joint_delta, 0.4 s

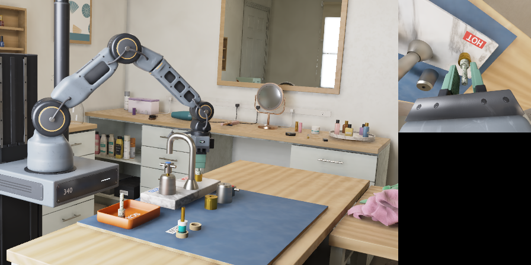R joints -49 39 93 0 48 12, 387 378 104, 0 0 -100, -61 79 0, 25. Torso joints 524. Base. Camera 1169 -1075 470, -47 87 -15, 87 48 5

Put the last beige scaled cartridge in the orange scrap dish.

R500499501500500500475
